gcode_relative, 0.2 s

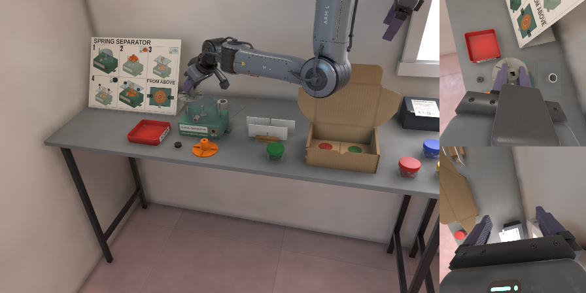R 304 -57 335, 28 20 -94, 89 -43 17, 94. L 362 596 181, 48 46 -74, 69 -72 0, 24. Base. Camera -763 559 697, 82 -4 -57, -9 -99 -7

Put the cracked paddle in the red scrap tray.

T2 G91 G1 X-4.4 Y42.8 Z0.2 A-0.4 B-0.1 C-0.9 S14.3
